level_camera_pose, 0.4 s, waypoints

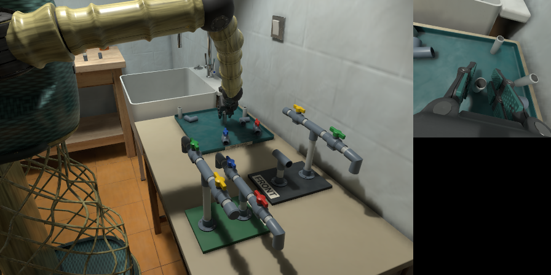R 76 591 1330, -10 71 70, 99 -1 15, 35. Base. Camera 653, -1 48 88, 100 2 0
R519648583490571570599499515035 B500500500

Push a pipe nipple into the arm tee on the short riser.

R519648583490571570599499515001
